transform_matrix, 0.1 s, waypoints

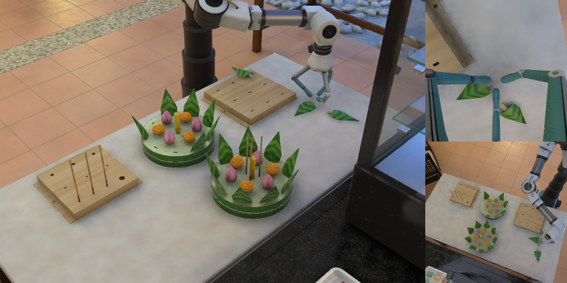R 620 17 -1, 0 0 -100, 82 57 0, 23, tips 0 -18 167, 16 9 167, -15 9 167. Base. Camera 1558 -1275 1056, -59 51 -62, 66 75 -1
matrix: -0.568 0.823 -0.005 0.620 0.823 0.568 0.001 0.017 0.004 -0.003 -1.000 -0.001; gripper: 0.023; thumb: 0.000 -0.018 0.167; index: 0.016 0.009 0.167; middle: -0.015 0.009 0.167
base: 0.000 0.000 0.000

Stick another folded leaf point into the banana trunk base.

matrix: -0.575 0.818 0.000 0.620 0.818 0.575 -0.001 0.016 -0.001 -0.001 -1.000 -0.002; middle: -0.016 0.009 0.167
